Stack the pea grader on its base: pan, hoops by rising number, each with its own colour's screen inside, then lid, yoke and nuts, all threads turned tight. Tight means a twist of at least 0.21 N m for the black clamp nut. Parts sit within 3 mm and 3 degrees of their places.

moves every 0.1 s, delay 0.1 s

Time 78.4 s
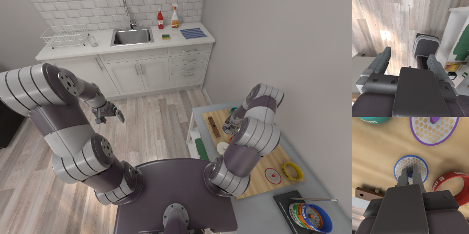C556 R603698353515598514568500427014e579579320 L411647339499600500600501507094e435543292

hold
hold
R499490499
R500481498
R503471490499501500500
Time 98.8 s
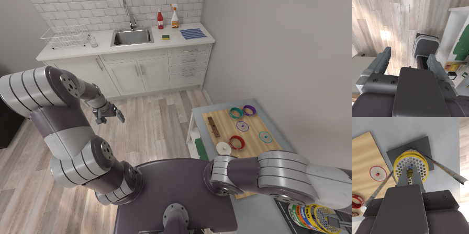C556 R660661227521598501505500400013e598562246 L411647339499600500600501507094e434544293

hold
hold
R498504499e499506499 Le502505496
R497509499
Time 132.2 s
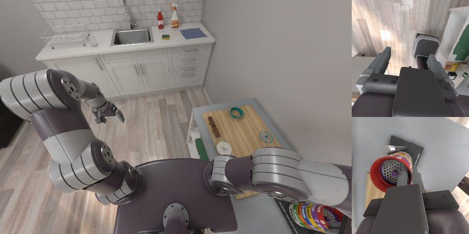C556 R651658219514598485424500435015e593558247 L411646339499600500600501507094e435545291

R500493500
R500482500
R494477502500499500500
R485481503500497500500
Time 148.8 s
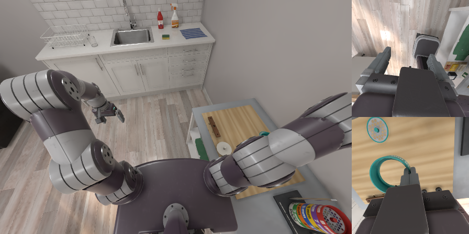C556 R634659297520598506511504401004e581549278 L411646339499600500600501507094e436545291

R500484443498518500500
R499484443498518501500
R499484443498517501500
R499485442498517500500
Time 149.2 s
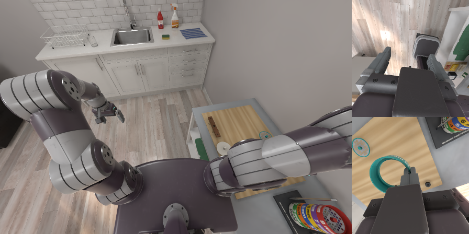C556 R633652273521598500485503401004e576545268 L411646339499600500600501507094e436545291

R500486442498518500500
R499488442498518500500
R499491441498517500500
R499494441498517501500
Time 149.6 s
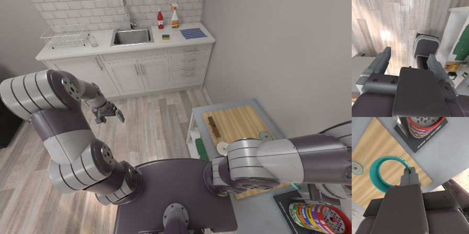C556 R633646246520598493458502409004e572543259 L411646339499600500600501507094e436545291

R500497441498516501500
R504499444498514500500
R513501454499510500500
R523502466499506500500
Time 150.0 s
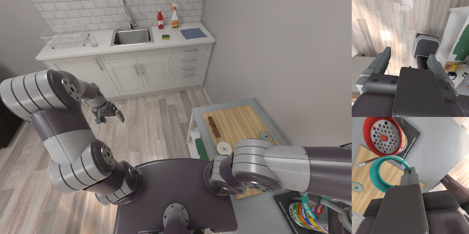C556 R633645225517598489441501419004e575544253 L411646339499600500600500507094e436545291

R534503482
R541503495
R536502502
R525502504
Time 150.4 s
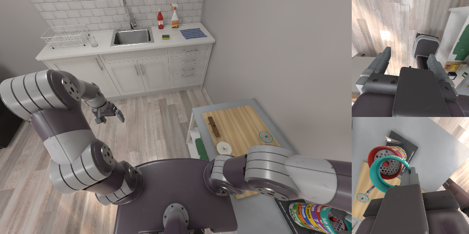C556 R646646216515598487437500422004e586550247 L411646339500600500600500507094e436545292

R512500502
R503499501
hold
hold
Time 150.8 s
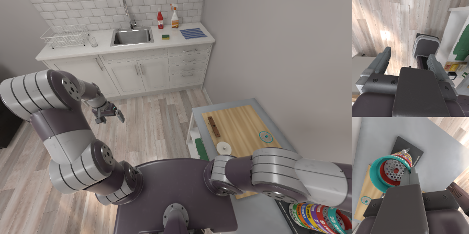C556 R652647217516598487437500422004e590553247 L411646339499600500600501507094e435545291

hold
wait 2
R500500501
hold
hold
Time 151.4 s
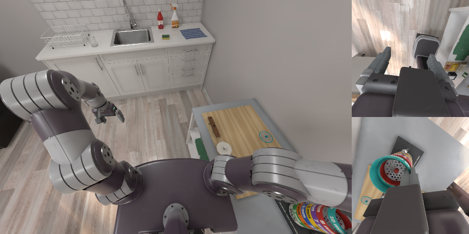C556 R653647217516598487437500422004e590553247 L411646339499600500600501507094e436545291

hold
R498504500
R497509501
R498511501
R499509500
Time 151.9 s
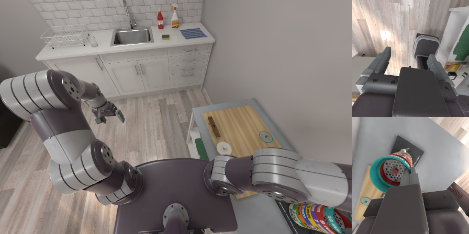C556 R652649218516598487437500422004e591554247 L411646339499600500600501507094e435545291

R499505500
hold
hold
R499499500500500500511
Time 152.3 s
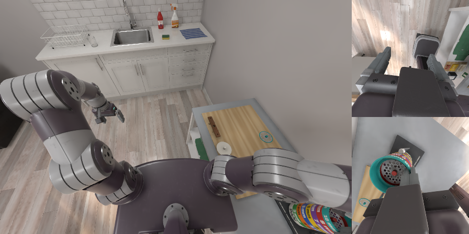C556 R652652218516598487437500422004e592555246 L411646339499600500600501507094e435545291

hold
hold
hold
R500498500
R500488500
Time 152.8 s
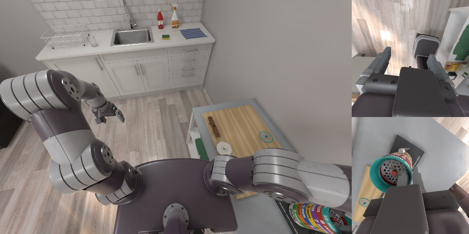C556 R652652218516598487437500422015e592555246 L411646339499600500600501507094e435545291

R498479500
R489478498
R480483497500499501500
R475491499499497501500
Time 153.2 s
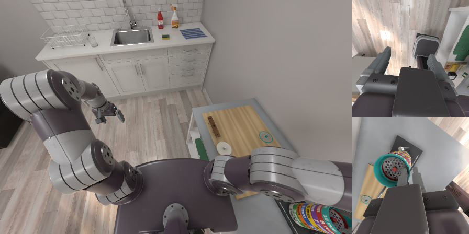C556 R649645217516598487437500422015e588551247 L411646339499600500600501507094e435545291

R475496504499495501500
R484499519500493501500
R495500535500490500515
R505500548500487500500
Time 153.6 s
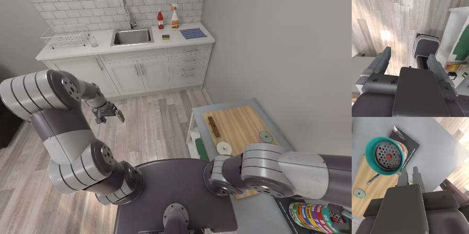C556 R642643222517598487444499417016e581547250 L411646339499600500600501507094e436545292

R511499555501485500500
R512499557501485500500
R513500557502485500500
R513505557502484500500
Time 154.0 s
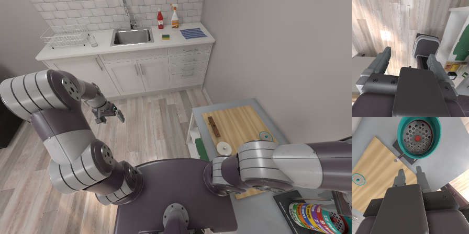C556 R646643245519598491463499407030e581545258 L411646339499600500600501507094e436545291

R513510556502483500500
R512515554501484500500
R511520553501484500500
R511523552502484500500
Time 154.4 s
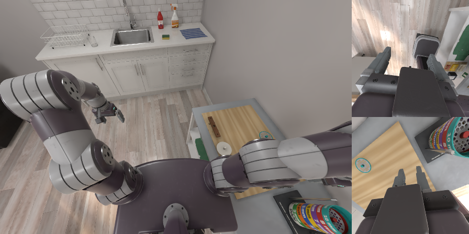C556 R651648268520598496486499401030e586548266 L411646339499600500600501507094e436545291

R511525551502484499500
R511526551501484499500
R511526550501484500500
R511526550501484500500
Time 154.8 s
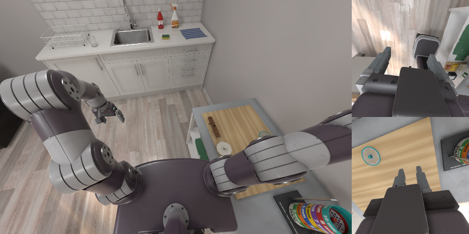C556 R657659290520598502509500400030e594555275 L411646339499600500600501507094e435545291

R511526550501484499500
R510526551500484499500
R510525550500484499500
R510525549501484499500
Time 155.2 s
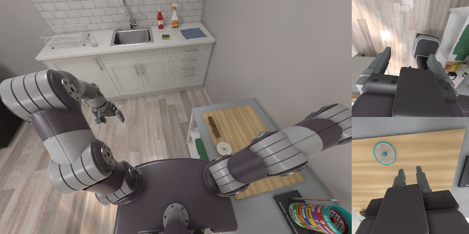C556 R662672313519598506535499406030e603570290 L411646339499600500600501507094e435545291

R510526547501486499500
R509526544501489499500
R507526538501492499500
R505523526
